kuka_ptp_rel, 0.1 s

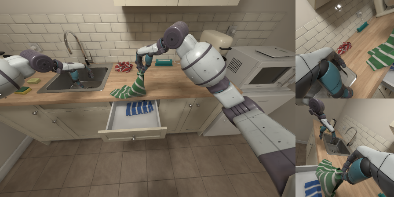R joints 81 33 -39 109 64 -78 8, 732 -25 1154, 13 16 -98, 64 74 21, 0, tips 23 53 153, 30 74 154, 6 65 156. L joints 103 68 -81 100 79 -44 10, 794 362 1057, 16 -6 -98, -89 41 -17, 72, tips 22 -12 154, 30 -104 155, 6 -104 155. Torso joints 482. Base. Head -5 45. Camera 196 -7 1447, 70 -6 -71, -9 -100 0

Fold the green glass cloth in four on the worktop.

R: PTP_REL {A1 -0.23, A2 0.31, A3 0.17, A4 0.21, A5 -0.04, A6 0.05, A7 0.15}
L: GRIP(71.3)
